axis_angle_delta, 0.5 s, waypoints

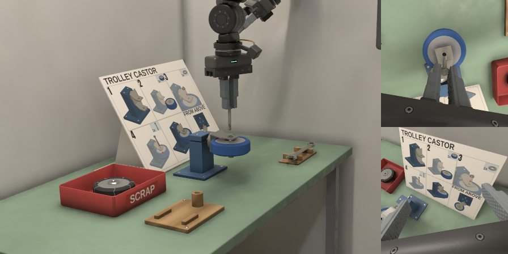R 604 -262 369, 66 39 -63, 54 -84 5, 110. L 504 14 202, 0 -1 -100, 54 84 -1, 12. Base. Camera -53 1321 472, 44 -87 -22, -89 -45 -4

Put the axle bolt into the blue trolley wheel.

right position: 0.0 -0.1 0.0; rotation: 0.14 -0.98 -0.13 0.1
left position: -0.2 -0.1 -1.6; rotation: 0.99 0.11 0.00 0.5; gripper: 0.0
base: 0.0 0.0 0.0
